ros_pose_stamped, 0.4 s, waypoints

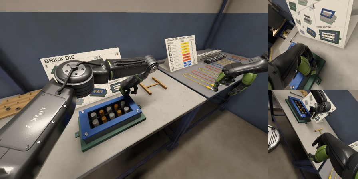R 401 -357 201, 0 0 -100, 50 87 0, 19, tips 15 23 124, 15 71 126, 7 43 74, -10 40 66, -21 40 60. L 531 33 65, -1 -1 -100, -1 -100 1, 10, tips 17 -28 106, 18 -63 107, 6 -43 74, -10 -40 66, -21 -39 59. Base. Camera 108 -1 439, 78 0 -62, 0 -100 0
right_pose: {position: {x: 0.4008, y: -0.3571, z: 0.2011}, orientation: {x: -0.257, y: -0.966, z: 0.001, w: 0.000}}
right_gripper: {position: 0.0188}
right_thumb: {thumb_x: 0.0154, thumb_y: 0.0231, thumb_z: 0.1242}
right_index: {index_x: 0.0153, index_y: 0.0706, index_z: 0.1257}
right_middle: {middle_x: 0.0067, middle_y: 0.0432, middle_z: 0.0739}
right_ring: {ring_x: -0.0102, ring_y: 0.0404, ring_z: 0.0658}
right_little: {little_x: -0.0213, little_y: 0.0395, little_z: 0.0596}
left_pose: {position: {x: 0.5311, y: 0.0335, z: 0.0649}, orientation: {x: 1.000, y: -0.003, z: -0.004, w: 0.003}}
left_gripper: {position: 0.0099}
left_thumb: {thumb_x: 0.0171, thumb_y: -0.0282, thumb_z: 0.1059}
left_index: {index_x: 0.0178, index_y: -0.0629, index_z: 0.1069}
left_middle: {middle_x: 0.0062, middle_y: -0.0433, middle_z: 0.0742}
left_ring: {ring_x: -0.0097, ring_y: -0.0404, ring_z: 0.0660}
left_little: {little_x: -0.0214, little_y: -0.0393, little_z: 0.0593}
base: {forward: 0.0000, left: 0.0000, turn_left: 0.000}

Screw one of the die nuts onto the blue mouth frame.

right_pose: {position: {x: 0.4010, y: -0.3571, z: 0.2010}, orientation: {x: -0.257, y: -0.966, z: 0.000, w: 0.001}}
right_gripper: {position: 0.0192}
right_thumb: {thumb_x: 0.0152, thumb_y: 0.0226, thumb_z: 0.1242}
right_index: {index_x: 0.0155, index_y: 0.0705, index_z: 0.1249}
right_middle: {middle_x: 0.0067, middle_y: 0.0432, middle_z: 0.0741}
right_ring: {ring_x: -0.0104, ring_y: 0.0404, ring_z: 0.0653}
right_little: {little_x: -0.0210, little_y: 0.0396, little_z: 0.0597}
left_pose: {position: {x: 0.5140, y: 0.0537, z: 0.0641}, orientation: {x: 1.000, y: -0.005, z: -0.001, w: 0.000}}
left_gripper: {position: 0.0111}
left_thumb: {thumb_x: 0.0163, thumb_y: -0.0289, thumb_z: 0.1055}
left_index: {index_x: 0.0173, index_y: -0.0656, index_z: 0.1078}
left_middle: {middle_x: 0.0062, middle_y: -0.0440, middle_z: 0.0744}
left_ring: {ring_x: -0.0097, ring_y: -0.0404, ring_z: 0.0661}
left_little: {little_x: -0.0212, little_y: -0.0393, little_z: 0.0594}
base: {forward: 0.0000, left: -0.0001, turn_left: -0.001}
